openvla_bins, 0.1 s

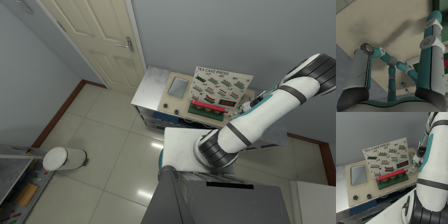R 606 13 925, 1 40 92, 8 -91 40, 21, tips 0 -19 132, 102 -33 139, 11 15 133, -11 15 133, -98 -32 141. Base. Camera 920, 0 -40 -91

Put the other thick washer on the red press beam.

124 120 112 128 129 131 9 128 128 128 128 128 128 128 128 128 128 128 128 128 128 128 128 128 128
